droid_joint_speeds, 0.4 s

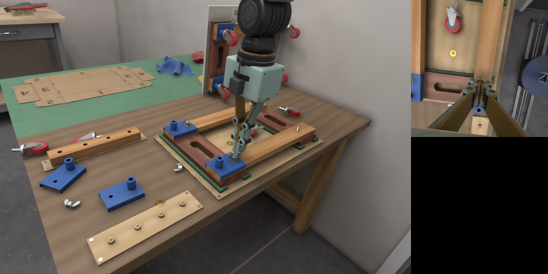R joints 4 44 111 1 24 -95, 749 -51 892, 0 1 -100, -100 1 0, 0. Torso joints 180. Base. Camera 358 417 1297, 64 -55 -54, -62 -78 7

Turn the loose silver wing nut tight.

[-0.06, -0.06, 0.19, 0.00, -0.13, 0.06, 1.00, 0.000, 0.000, 0.000, 0.000]
